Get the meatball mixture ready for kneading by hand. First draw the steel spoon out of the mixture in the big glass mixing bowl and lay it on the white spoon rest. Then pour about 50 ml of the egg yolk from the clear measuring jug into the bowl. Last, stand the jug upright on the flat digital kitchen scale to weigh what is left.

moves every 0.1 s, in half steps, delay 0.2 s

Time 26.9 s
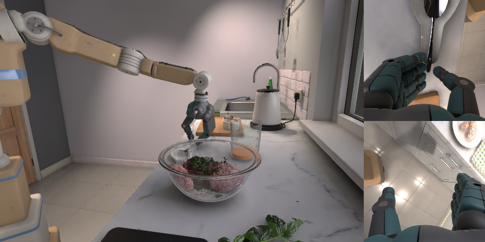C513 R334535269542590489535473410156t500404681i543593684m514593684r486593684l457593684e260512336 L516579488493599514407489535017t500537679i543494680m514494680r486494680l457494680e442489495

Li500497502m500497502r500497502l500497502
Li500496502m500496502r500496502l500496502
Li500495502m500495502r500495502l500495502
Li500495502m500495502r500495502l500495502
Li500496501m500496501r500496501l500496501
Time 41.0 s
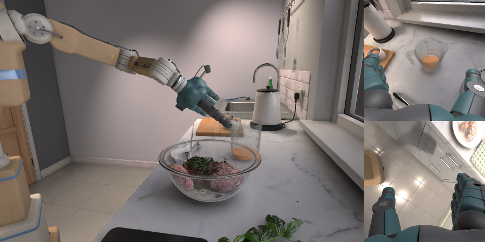C513 R333535269542590489535473410156t500404681i543593684m514593684r486593684l457593684e261512336 L535545450575564517515510402156t500617666i543387671m514387671r486387671l457387671e437488506

L553548518488494498500t500498501i500502501m500502501r500502501l500502501
L543540514491496498500t500493504i500506504m500506504r500506504l500506504
L528532510t500490505i500507504m500507504r500507504l500507504
L518524507t500486507i500507504m500507504r500507504l500507504
L507514504t500489505i500505502m500505502r500505502l500505502
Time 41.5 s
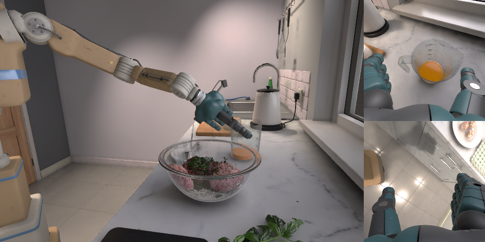C513 R334535269542590489535473410156t500404681i543593684m514593684r486593684l457593684e260512336 L550560454574565515519500402156t500609672i543392674m514392674r486392674l457392674e437498497

L502506504t500491505i500504502m500504502r500504502l500504502
L500500503t500507498i500499501m500499501r500499501l500499501
L497496503498498499500t500514493i500495498m500495498r500495498l500495498
Lt500516492
Lt500508495
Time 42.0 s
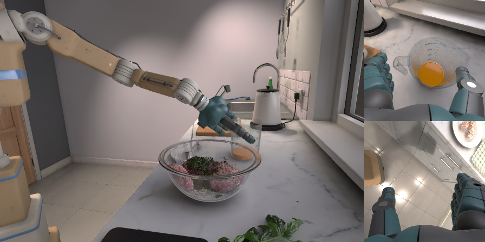C513 R333535269542590489535473410156t500404681i543593684m514593684r486593684l457593684e260512336 L553564454575565515519500402156t500601677i543397677m514397677r486397677l457397677e437501493

Lt500503498
hold
L496494499t500499500
L497494497
hold
hold
